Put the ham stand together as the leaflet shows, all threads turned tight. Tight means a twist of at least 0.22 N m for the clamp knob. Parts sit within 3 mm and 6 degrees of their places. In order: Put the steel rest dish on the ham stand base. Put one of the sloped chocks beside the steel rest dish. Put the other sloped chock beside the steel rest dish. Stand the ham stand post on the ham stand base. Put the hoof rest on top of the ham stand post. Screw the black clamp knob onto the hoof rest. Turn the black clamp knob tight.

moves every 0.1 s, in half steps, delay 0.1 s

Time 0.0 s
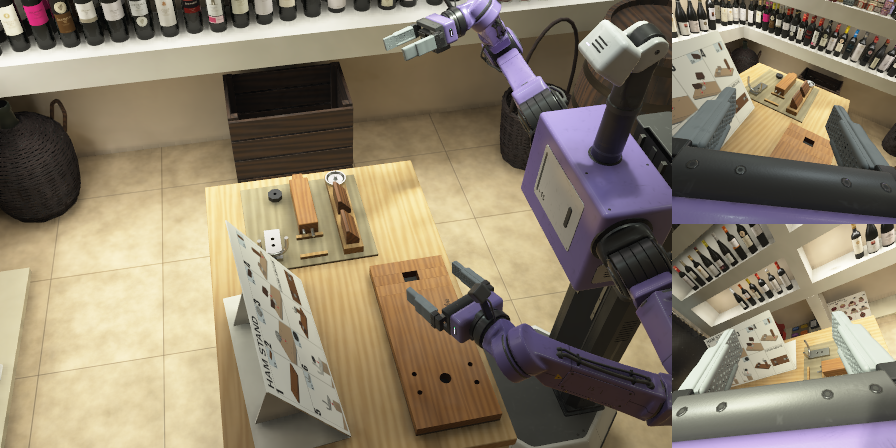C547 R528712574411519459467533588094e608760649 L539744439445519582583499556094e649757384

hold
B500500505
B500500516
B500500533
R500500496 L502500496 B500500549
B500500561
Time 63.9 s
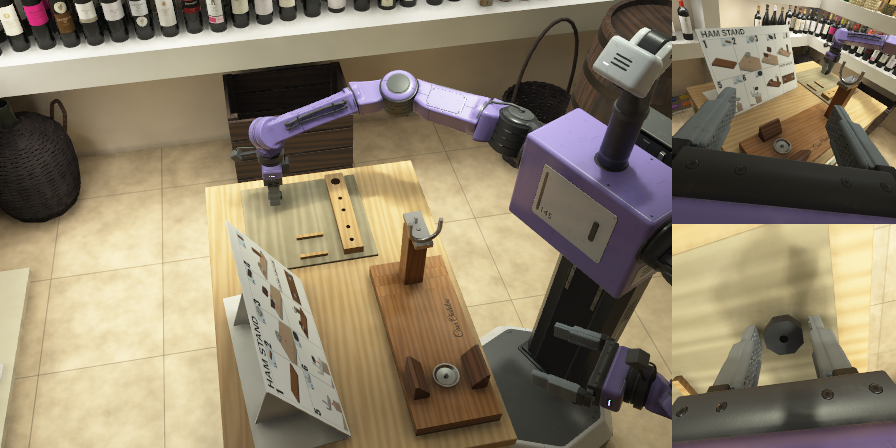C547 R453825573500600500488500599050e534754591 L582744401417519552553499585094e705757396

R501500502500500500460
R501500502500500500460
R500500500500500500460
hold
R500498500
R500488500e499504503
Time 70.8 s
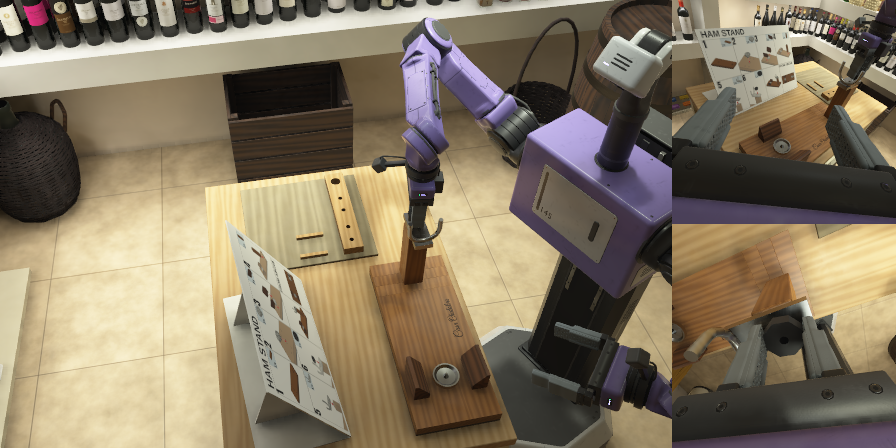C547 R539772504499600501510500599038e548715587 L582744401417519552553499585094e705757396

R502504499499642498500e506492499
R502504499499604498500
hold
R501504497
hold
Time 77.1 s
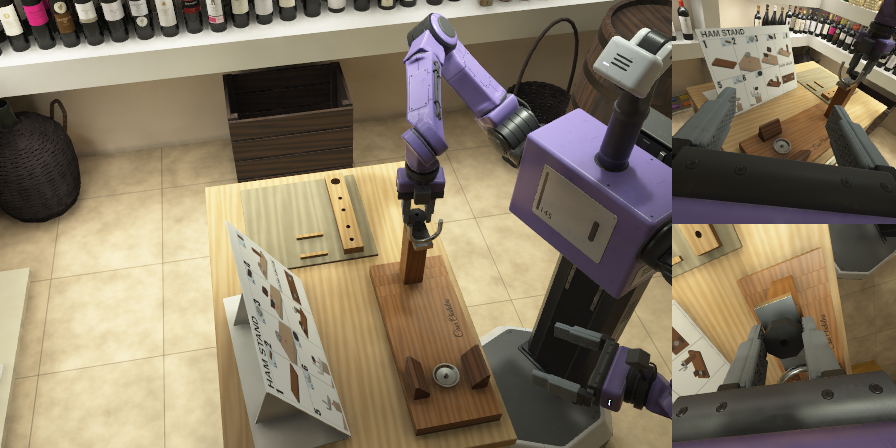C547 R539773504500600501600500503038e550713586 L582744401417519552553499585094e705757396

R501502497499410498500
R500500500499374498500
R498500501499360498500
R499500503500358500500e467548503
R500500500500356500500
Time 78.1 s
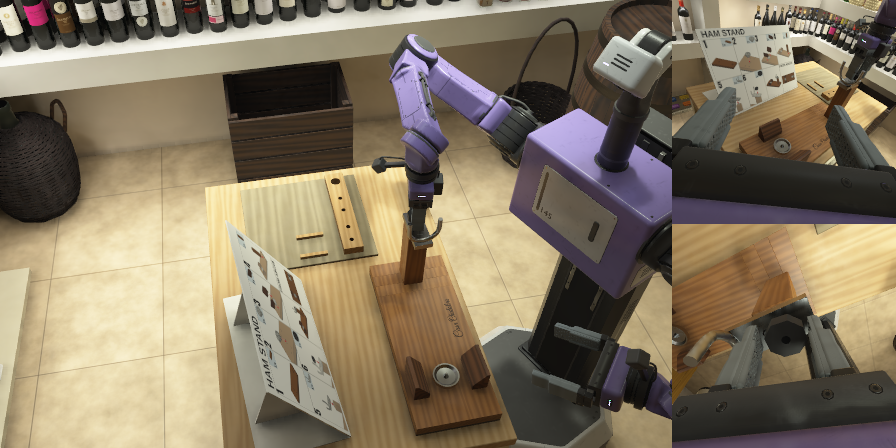C547 R539773503501600501494499600048e540727586 L582744401417519552553499585094e705757396

R500500500498356501500
R500500500500358500500
R500500500500358500500
R500500500499358498500e482538492
R500500500499356498500
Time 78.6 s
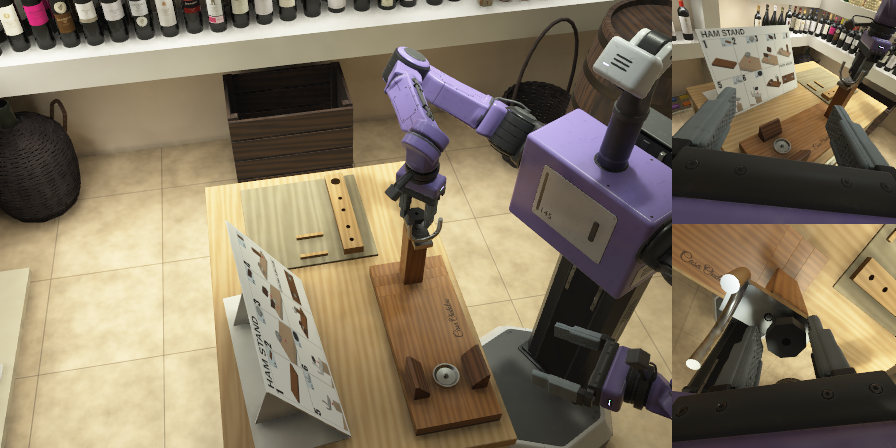C547 R539773503500600501412500547048e536734585 L582744401417519552553499585094e705757396

R498502501499356498500
R499502503500364500500
R501500502500402500500
R502500499500446500500
hold
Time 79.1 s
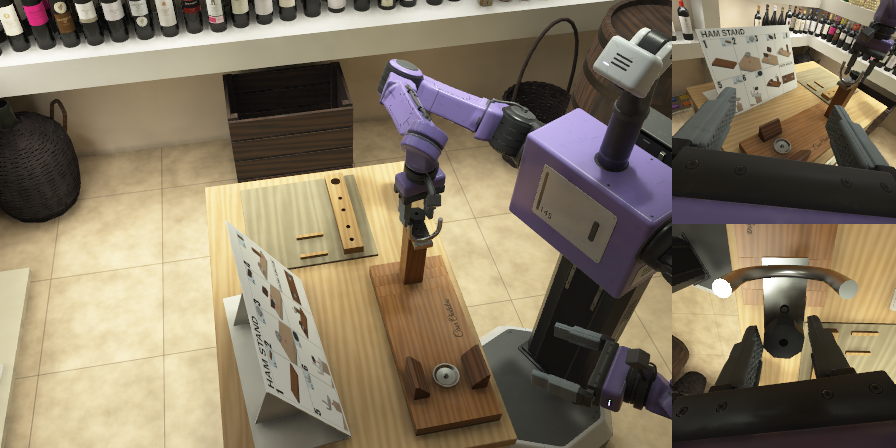C547 R539773503500600500411500455048e533741584 L582744401417519552553499585094e705757396

R500500500
hold
hold
R500500500500548500460e502496503
R500500500500596500460
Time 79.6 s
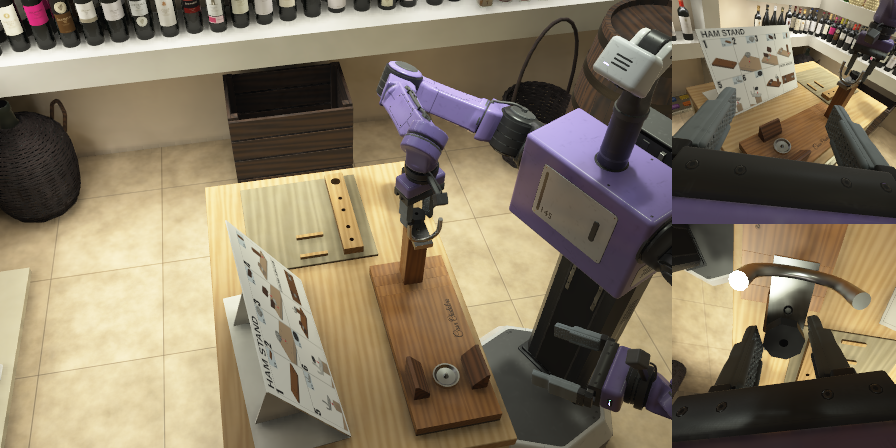C547 R539773503500600500415501447048e533741584 L582744401417519552553499585094e705757396

R500500500500634500461
R500500500500648500500
R500500500501652502500
R502500499503652501500e516464507
R502500499502652499500
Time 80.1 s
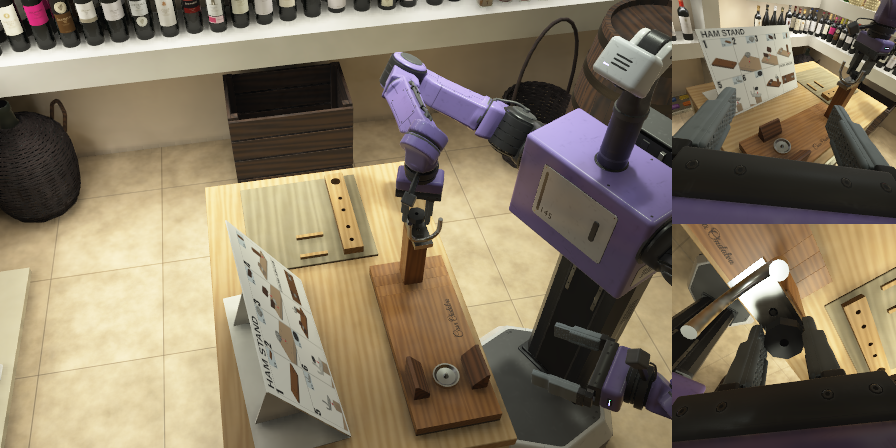C547 R539773503500600500404500528038e536736585 L582744401417519552553499585094e705757396

R502500499502652499500
R500500500500652500500
R503500501500652500500e519464505
R503500501500654500500
R502500499500654500500
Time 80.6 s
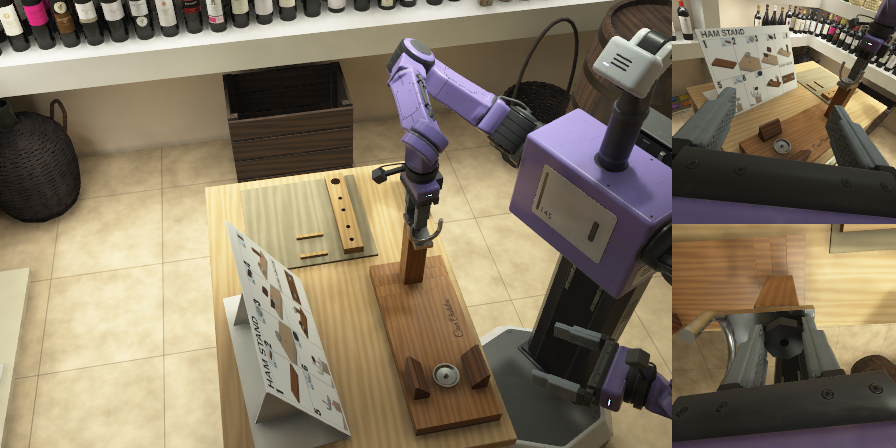C547 R539773503500600500479500598038e540728587 L582744401417519552553499585094e705757396

R502500499499654498500e526460501
R502500499499652498500
R502500499499652498500
R502500499499652498500e531458498
R502500499499652498500
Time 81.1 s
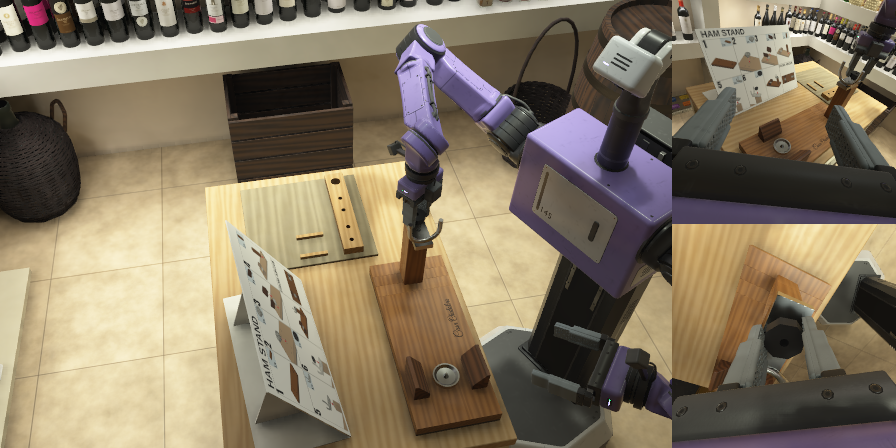C547 R539773504499600501577500564038e545719587 L582744401417519552553499585094e705757396

R501500497499652498500e529464497
R501500497499652498500e517480497
R501500497499644498500e507494500
R501500497499604498500
R499500498497558499500
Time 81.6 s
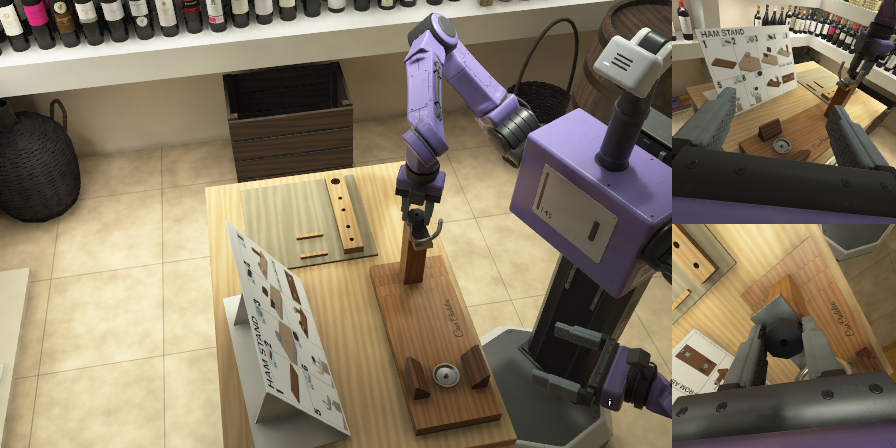C547 R539773504500600501589501455038e551712586 L582744401417519552553499585094e705757396

hold
hold
R501500497497502499500
hold
hold
R501500497499452498510e479524508
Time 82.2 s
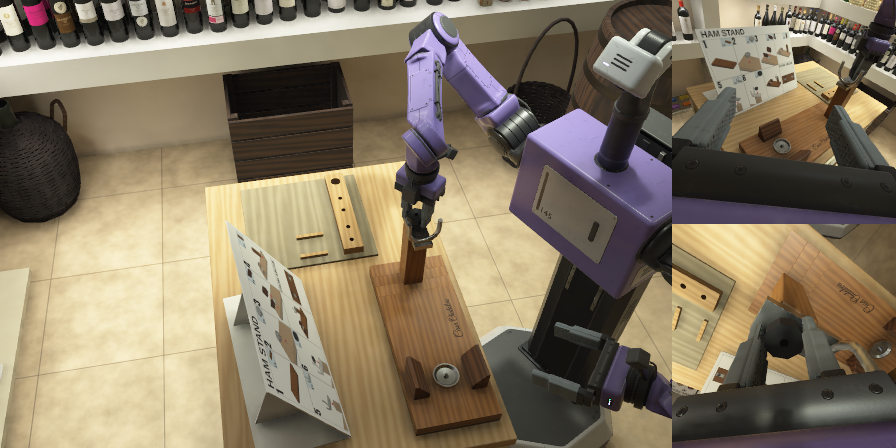C547 R539773504500600501581501441038e551712586 L582744401417519552553499585094e705757396

R502500499499404498500
R500500500499366498500
R498500501497354499500e463552508
R498500501497352499500
R498500501499350498500
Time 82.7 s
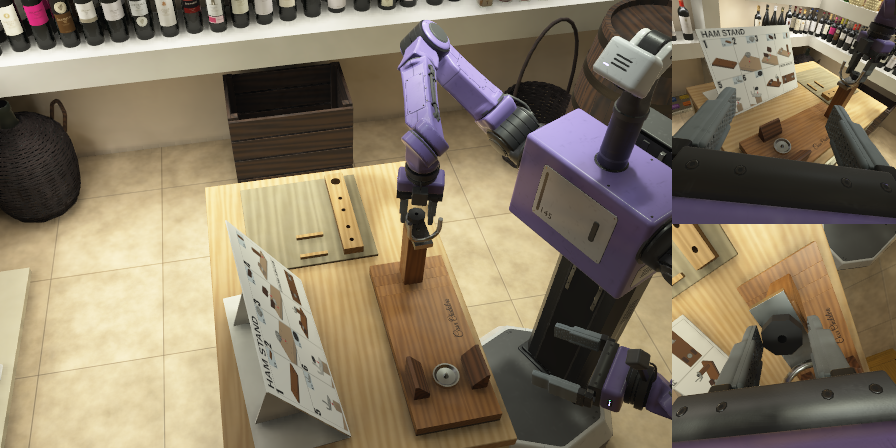C547 R539773503500600501600500499048e546718587 L582744401417519552553499585094e705757396

R498500501500350500500e471544498
R500500500500350500500
R500500500500350500500
R501500502500348500500
R501500502500348500500e477542497
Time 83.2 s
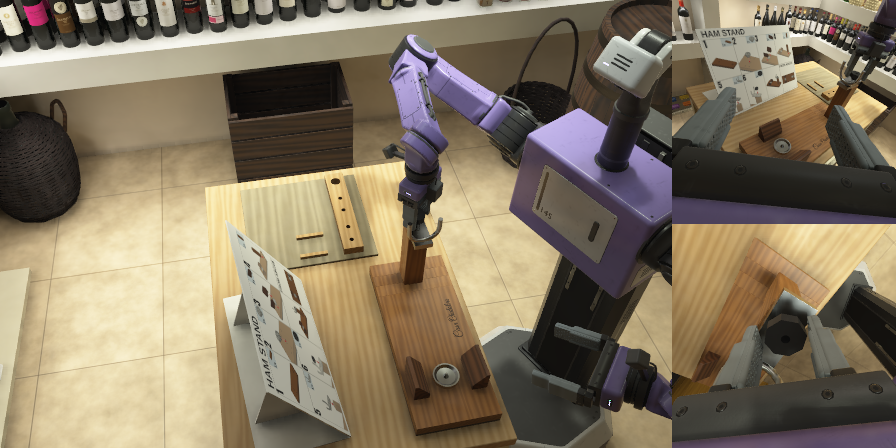C547 R539773503500600501550499587048e540727586 L582744401417519552553499585094e705757396

R500502500499348498500
R500502500499350498500
R498500501499350498500
R500500500498350501500e483538491
R500500500498350501500
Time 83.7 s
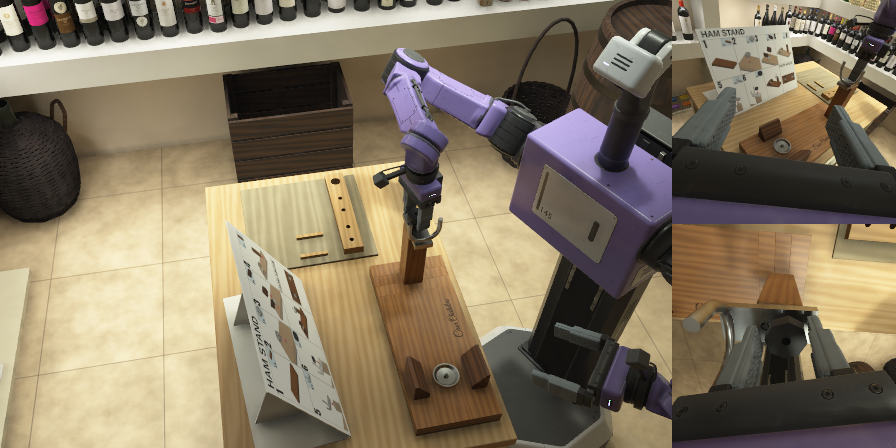C547 R539773503501600501447500585048e536735585 L582744401417519552553499585094e705757396

R500500500498350501500
R500500500500350500500
R500500500500350500500e486538487
R500500500499348498500
R500500500499348498500
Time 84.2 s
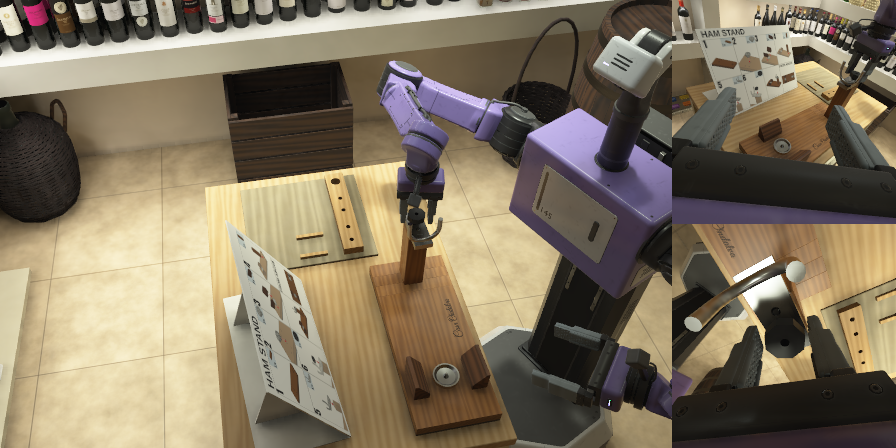C547 R539773503500600500400500495048e533742583 L582744401417519552553499585094e705757396

R500500500500356500500
R500500500500398500500e490530487
R500500500500444500500
hold
hold
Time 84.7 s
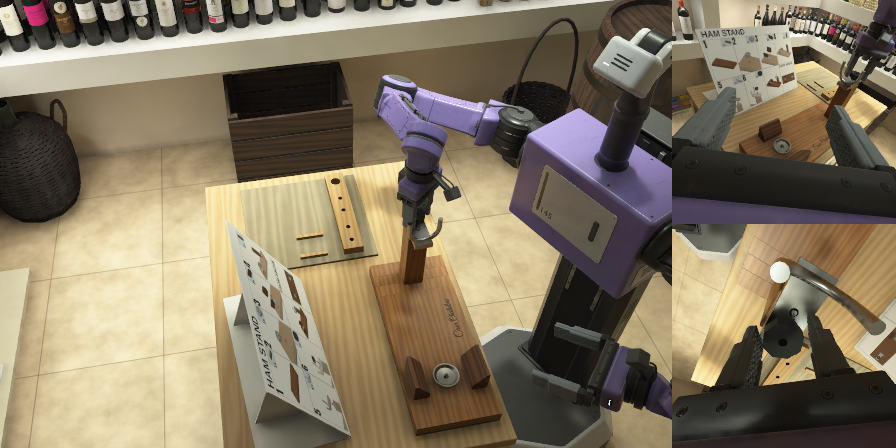C547 R539773503500600500439500421048e531749581 L582744401417519552553499585094e705757396

hold
hold
R501500502500546500460
R500500500500592500460
R500500500500630500462
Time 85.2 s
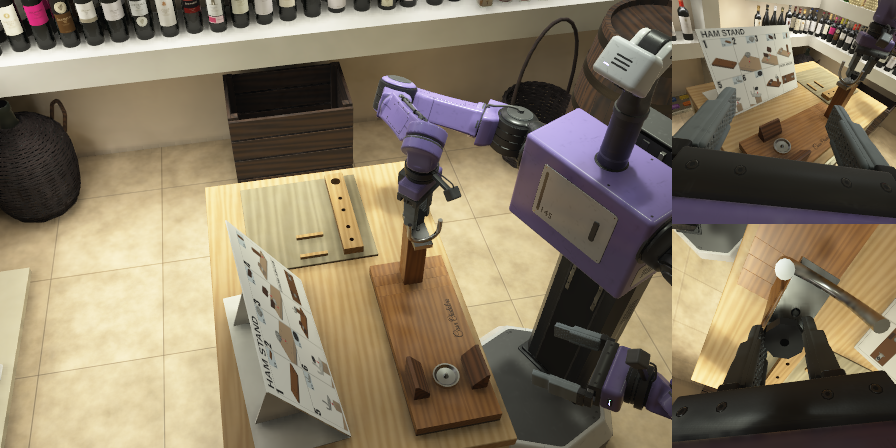C547 R539773503500600500432500426038e531749581 L582744401417519552553499585094e705757396

R500500500502642499500
R500500500502646499500e511466512
R500500500502646499500
R501500502502646499500
R501500502502646499500
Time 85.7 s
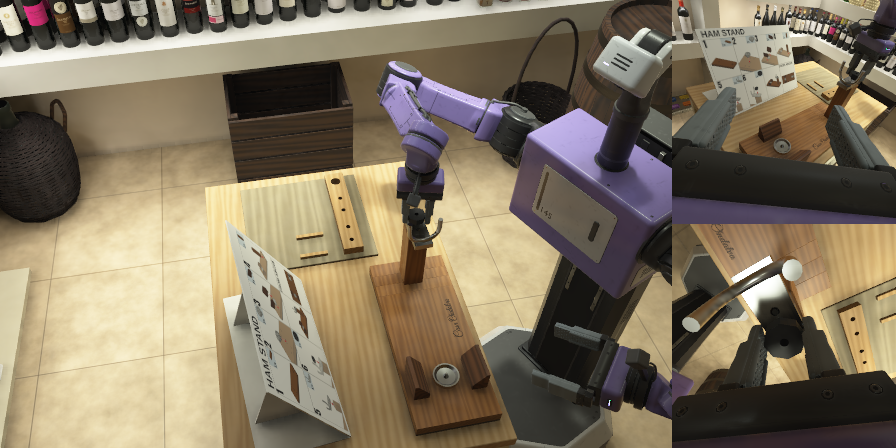C547 R539773503500600500402500517038e533741584 L582744401417519552553499585094e705757396

R503500501502646499500e514466508
R503500501501648497500
R502500499501648497500
R502500499501648497500
R503500498499646498500e517466506
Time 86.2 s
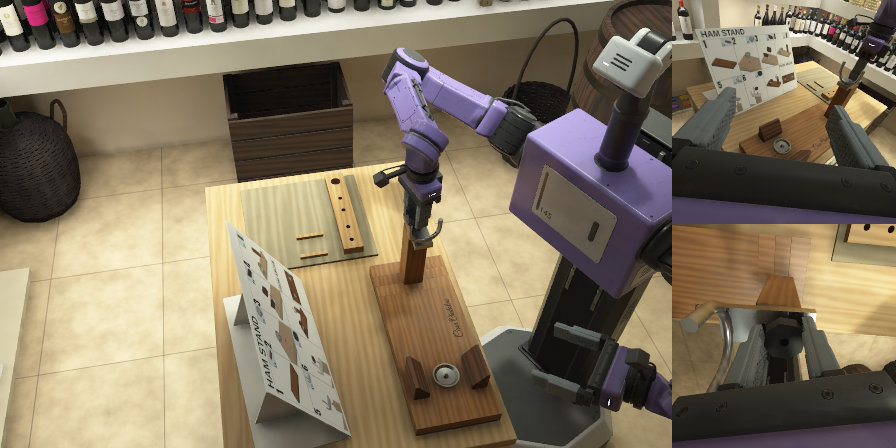C547 R539773503499600500465499594038e536734586 L582744401417519552553499585094e705757396

R503500498499646498500
R503500498499646498500
R503500498499646498500e519468505
R503500498499646498500
R503500498499646498500
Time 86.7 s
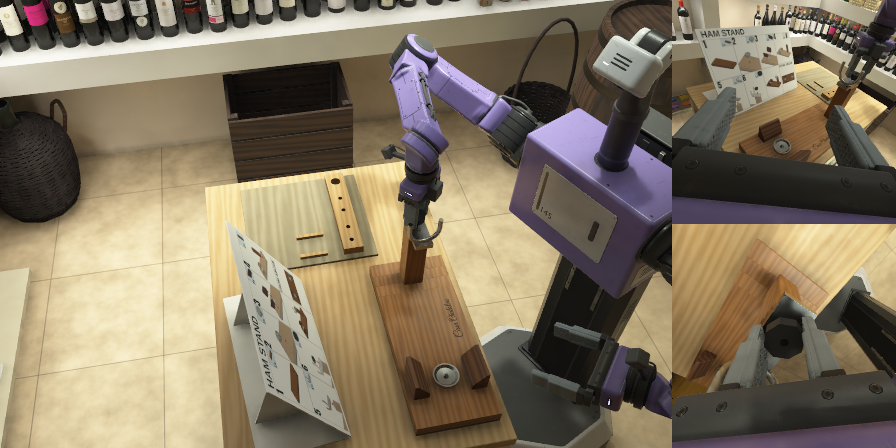C547 R539773504500600501563499577038e541726586 L582744401417519552553499585094e705757396

R502500499497646499500e525464504
R501500497497646499500
R501500497500646500500
R501500497500648500500e533456497
R501500497500648500500
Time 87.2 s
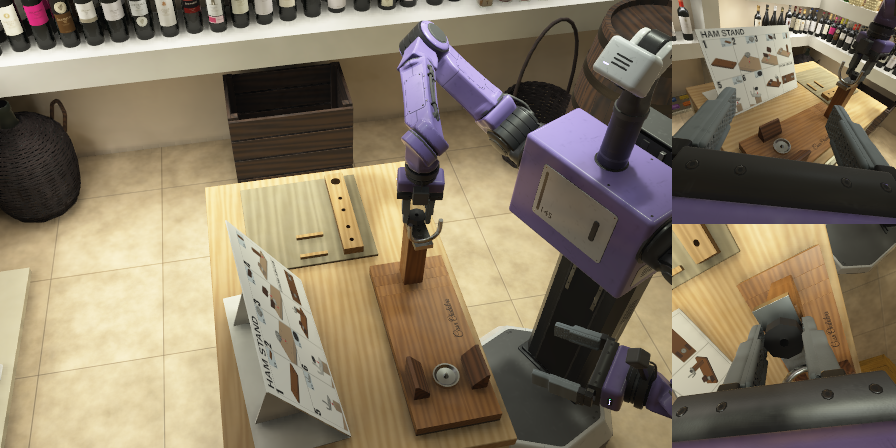C547 R539773504500600501599500485038e546718587 L582744401417519552553499585094e705757396

R499500498497648499500e521476500
R499500498497646499500e512488500
R499500498497638499500e499502503
R499500498497600499500
R499500498499556498500e497506502
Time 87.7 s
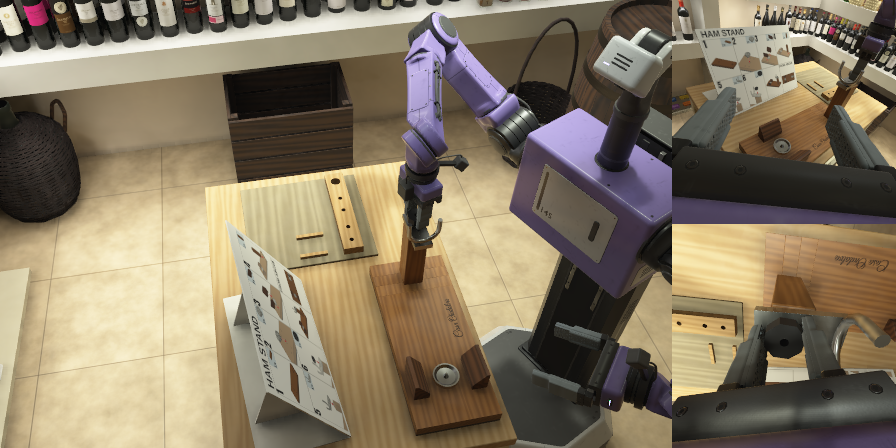C547 R539773504500600501533501406038e551712586 L582744401417519552553499585094e705757396

hold
hold
hold
hold
R502500499497452499510
R502500499497402499500e472534507
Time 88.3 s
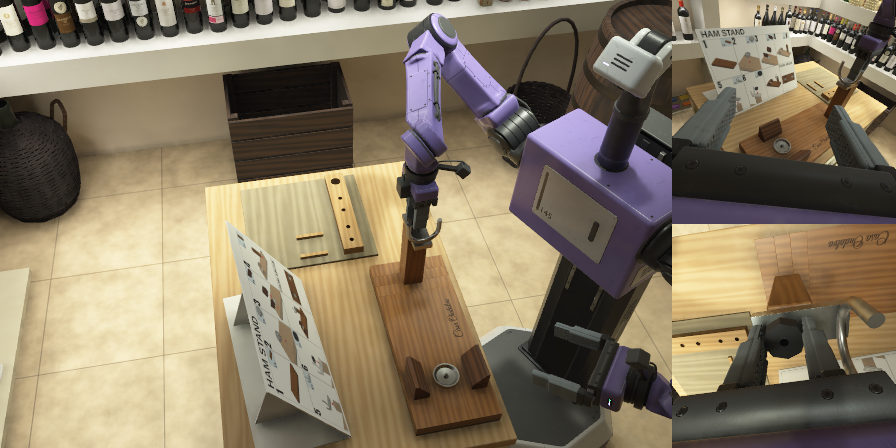C547 R539773503500600501524501403038e550712586 L582744401417519552553499585094e705757396

R502500499497364499500
R498502501500352500500e462552506
R498502501500348500500
R498500501500346500500
R500500500500346500500e472544500
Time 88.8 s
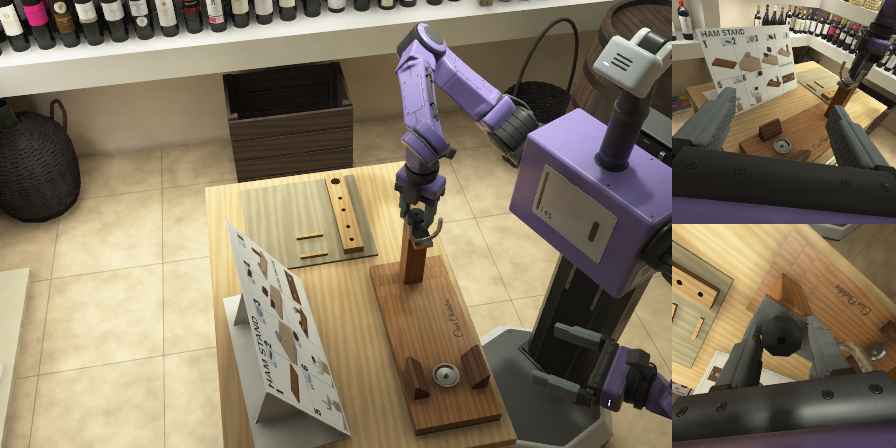C547 R539773503500600501588500453048e544721587 L582744401417519552553499585094e705757396

R500500500500346500500
R500500500500348500500
R500500500499348498500e476542495
R500500500499348498500
R501500502499346498500
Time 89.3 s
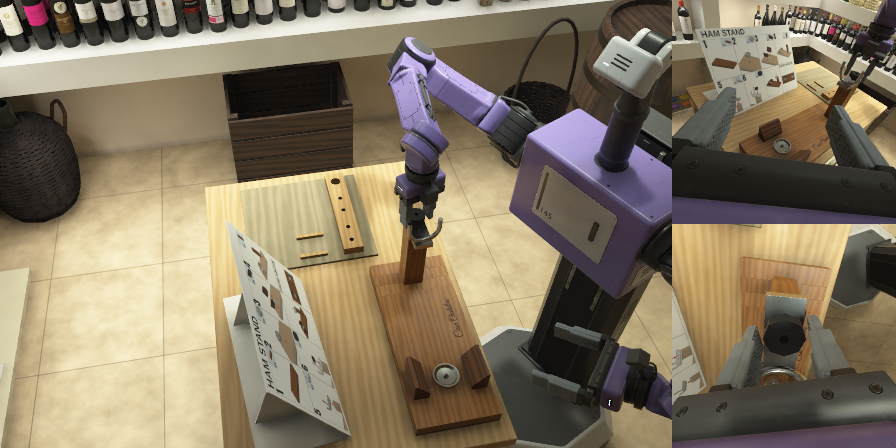C547 R539773503500600501582500557048e539729586 L582744401417519552553499585094e705757396

R500500500500346500500e481538495
R500500500498346501500
R500502500498346501500
R498500501500346500500e483538491
R498500501500346500500
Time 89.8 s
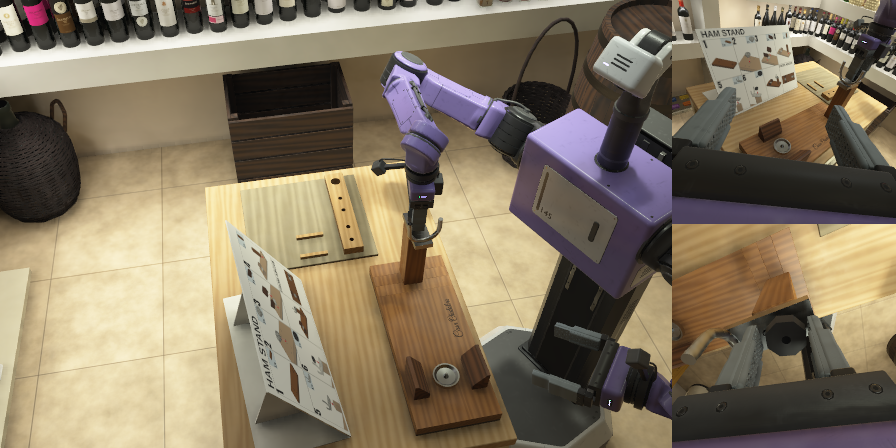C547 R539773503500600500487500599048e535737585 L582744401417519552553499585094e705757396

R500500500500346500500
R500500500499348498500e486538487
R501500502499348498500
R500500500499348498500
R500502500500346500500e487544485
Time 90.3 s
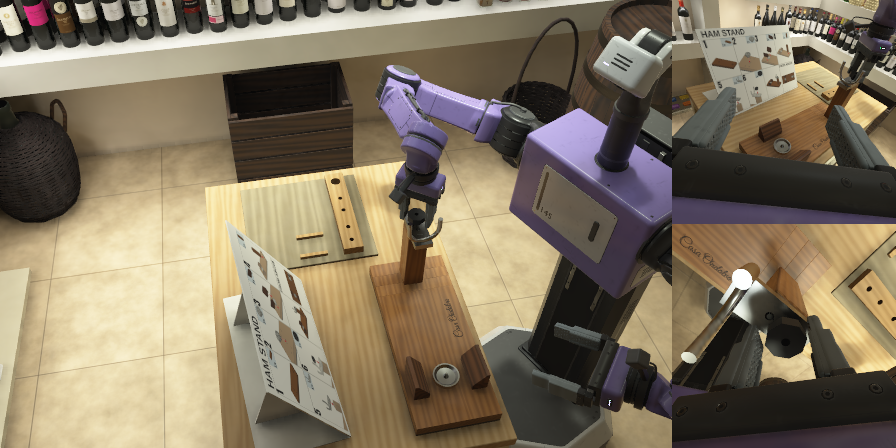C547 R539773503500600501406500535048e532744583 L582744401417519552553499585094e705757396

R500502500500346500500
R500500500500354500500
R500500500499396498500
R500500500499442498500
hold
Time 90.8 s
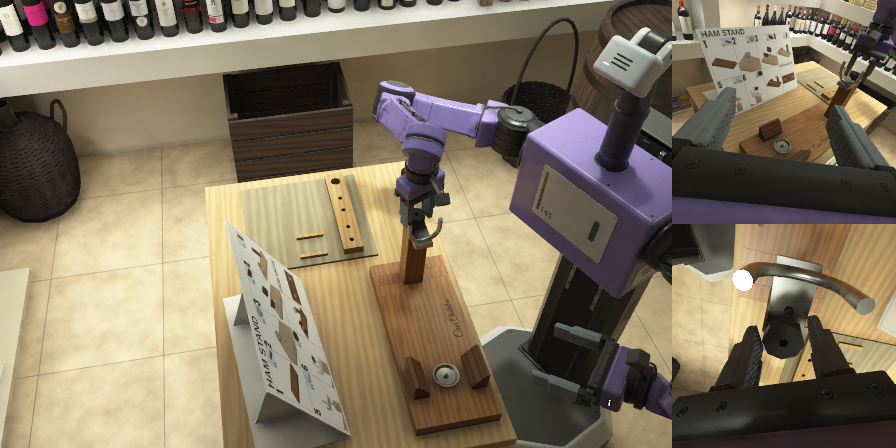C547 R539773503500600501422501438048e530752579 L582744401417519552553499585094e705757396

hold
hold
hold
R501500502501546502460
R501500502501594502460e506476510
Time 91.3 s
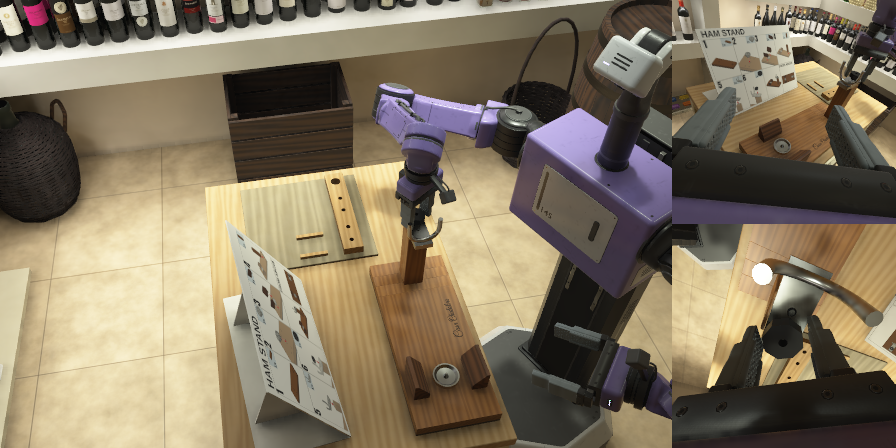C547 R539773503501600500427501431048e530753579 L582744401417519552553499585094e705757396

R500500500501632502460
R500498500500644500490
R500498500500648500490e511464515
R500498500500648500490
R500498500501648502500
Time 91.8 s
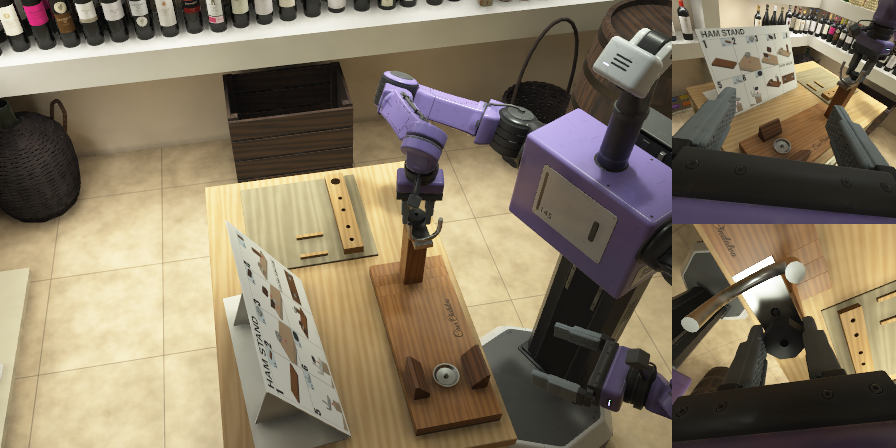C547 R539774503500600500401500515038e531747582 L582744401417519552553499585094e705757396

R502498499500648500500
R503498501500648500500e514464513
R503498501502648499500
R502500499502648499500
R502500499502648499500e514466508
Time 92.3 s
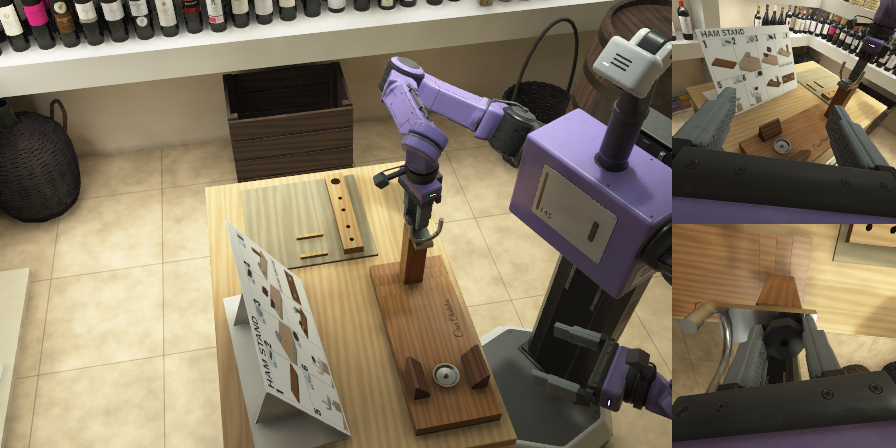C547 R539774503500600500474500597038e535737585 L582744401417519552553499585094e705757396

R502500499500648500500
R503500501500648500500
R502500499500648500500e517466506
R502500499500650500500
R502500499499650498500
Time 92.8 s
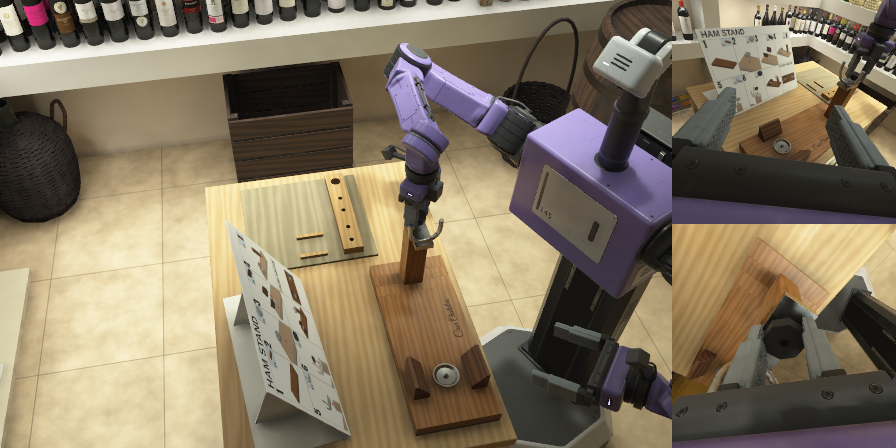C547 R539774503499600500571500570038e538730586 L582744401417519552553499585094e705757396

R502500499499648498500e519466505
R502500499499648498500
R500500500501648497500
R500500500501648497500e526460501
R500500500501648497500
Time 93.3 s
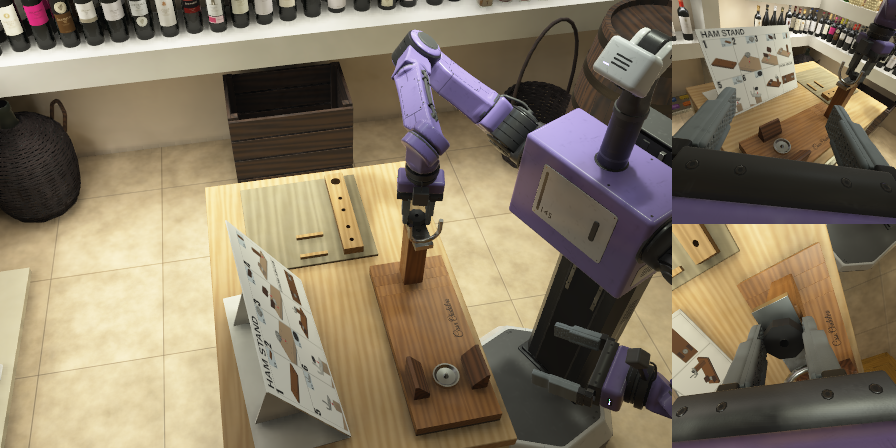C547 R539774503499600500599501483038e542724587 L582744401417519552553499585094e705757396

R502500499499648498500e530460499
R502500499499650498500
R502500499499650498500e535456496
R500500500499648498500e526468497
R499498498500648500500e512486500
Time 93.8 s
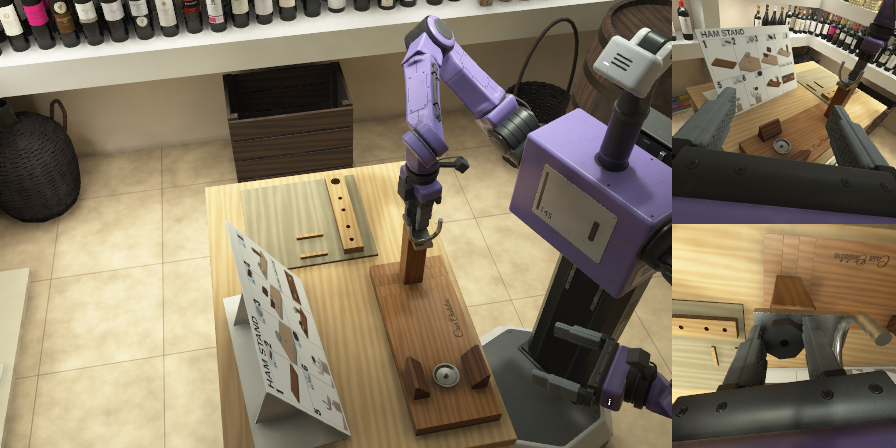C547 R540774504500600501534501406038e549714586 L582744401417519552553499585094e705757396

R499498498500640500500
R499498498500602500500e512486497
hold
hold
R500498500500506500500
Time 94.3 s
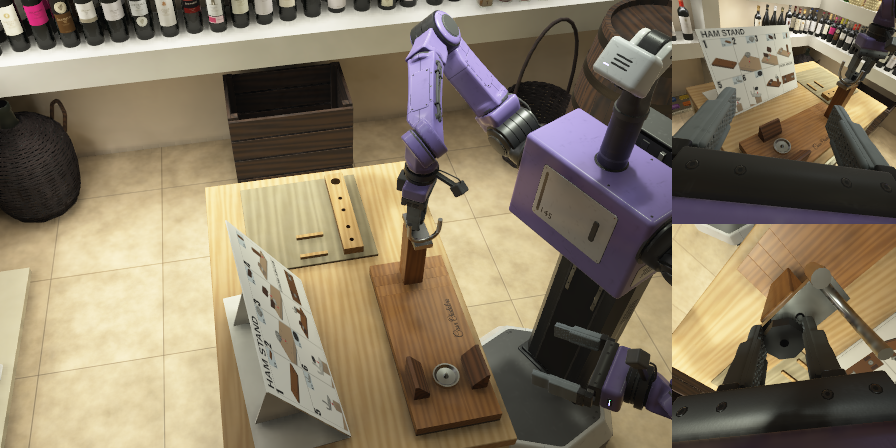C547 R539774503500600501461501408038e552711586 L582744401417519552553499585094e705757396

hold
hold
hold
R500498500500450500510
R500498500500402500500e470536508
R500500500499362498500
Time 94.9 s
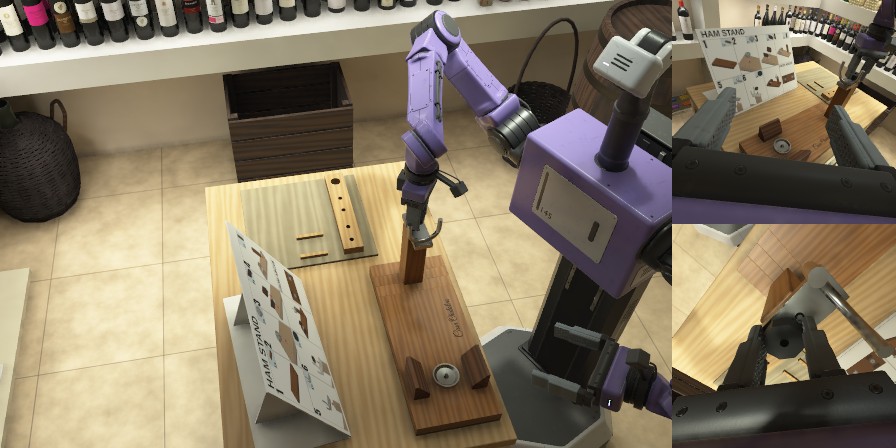C547 R539774503500600501464501407048e552711586 L582744401417519552553499585094e705757396

R498502501499350498500
R498502501499346498500e462552506
R501500502498344501500
R501500502498344501500
R500500500500344500500e471546498
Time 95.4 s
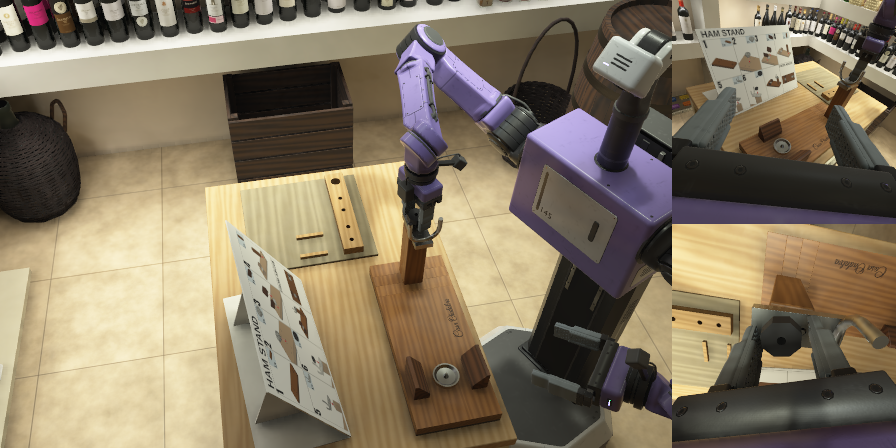C547 R539774503501600500561500421048e544721587 L582744401417519552553499585094e705757396

R500500500500344500500
R500500500500344500500
R500500500500344500500e476540495
R501500502500344500500
R500500500500344500500
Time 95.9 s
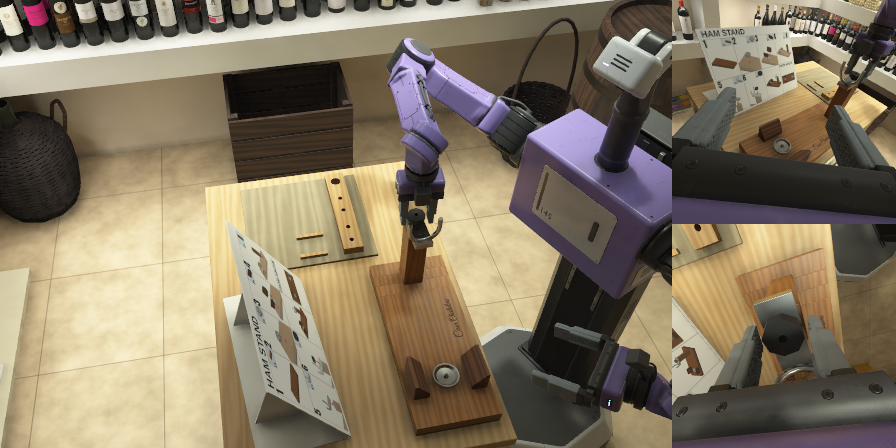C547 R539774503500600500598500519048e539729586 L582744401417519552553499585094e705757396

R498500501500344500500e482538492
R500500500500344500500
R500502500499344498500
R500500500499344498500e483540491
R500500500500344500500
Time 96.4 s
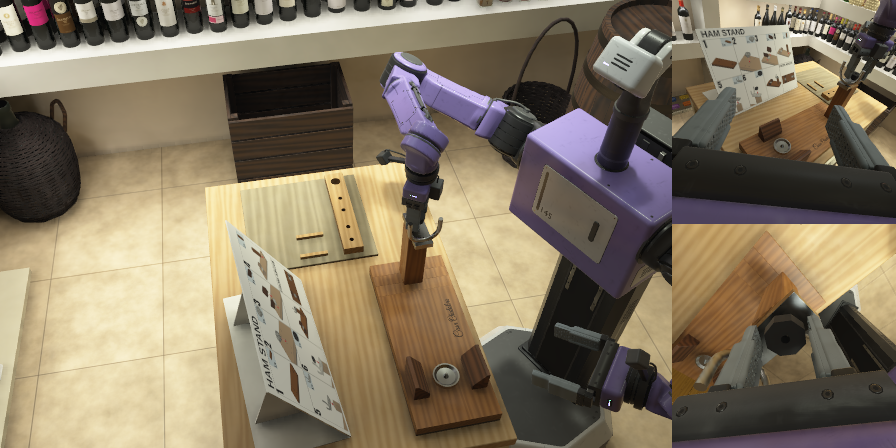C547 R539774503500600501526499596048e535737585 L582744401417519552553499585094e705757396

R498500501498344501500
R500500500498344501500e486542487
R500500500499346498500
R501500502500346500500
R500500500500344500500
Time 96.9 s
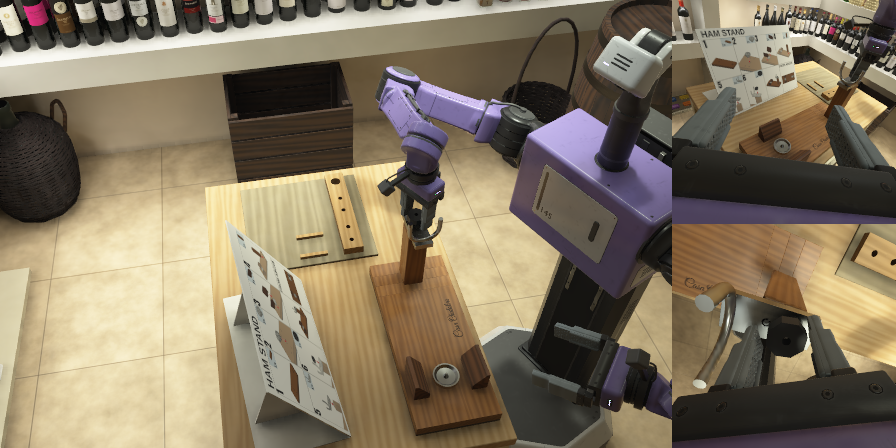C547 R539774503500600500425500567048e532745582 L582744401417519552553499585094e705757396

R500502500500344500500
R500502500500344500500e494522490
R500500500499352498500
R500500500499394498500
R500500500500440500500
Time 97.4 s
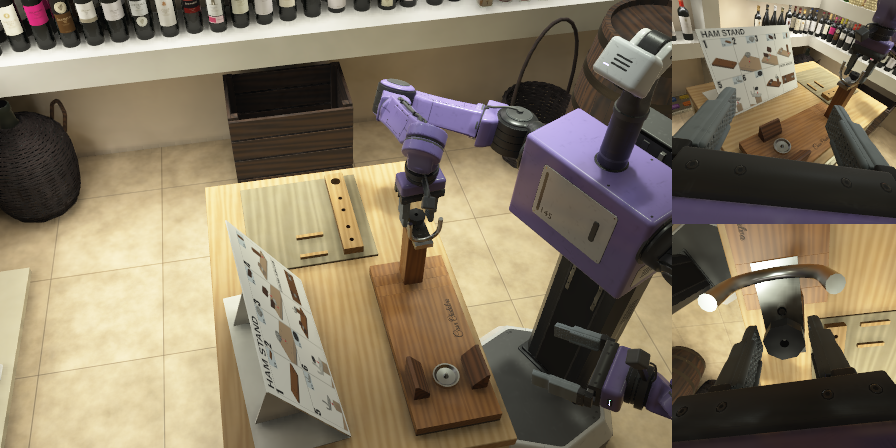C547 R539774503500600500407500464048e530751580 L582744401417519552553499585094e705757396

R500500500500478500500
hold
hold
hold
R501500502500550500460
